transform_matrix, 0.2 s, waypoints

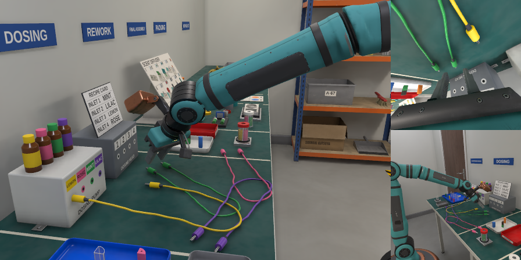R 543 -466 58, 25 -55 -80, 92 40 1, 34. Camera 758 396 422, -35 -89 -31, -93 37 -1
matrix: -0.317 0.916 0.248 0.543 0.730 0.402 -0.553 -0.466 -0.606 0.005 -0.796 0.058; gripper: 0.034

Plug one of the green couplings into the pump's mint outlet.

matrix: -0.313 0.918 0.244 0.541 0.733 0.396 -0.553 -0.466 -0.604 0.006 -0.797 0.055
